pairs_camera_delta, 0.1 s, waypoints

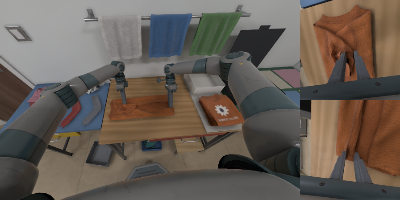R 152 36 796, 6 92 38, -11 -37 92, 22. L -192 11 801, 4 84 53, -11 -53 84, 22. Base. Camera 685, 0 -61 -79

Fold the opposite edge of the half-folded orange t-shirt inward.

R: position x=-3 y=-18 z=-21 rotation rx=+13.0 ry=-1.1 rz=+1.3 | L: position x=+1 y=-15 z=-30 rotation rx=+7.3 ry=-0.5 rz=+0.4 | base forward=+0 left=+0 turn_left=+0.0
